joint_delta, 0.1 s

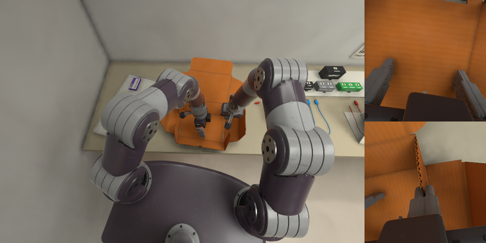R joints -11 38 33 90 -24 5 33, 489 -117 73, 25 1 -97, 3 -100 0, 3. L joints -21 38 59 58 36 24 -102, 432 -12 18, 0 -26 -97, -100 1 0, 93. Torso joints 748. Base. Camera 4 13 826, 47 10 -88, 22 -98 0

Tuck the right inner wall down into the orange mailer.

R485423659426425492642501 L501512493497504501500501 T498
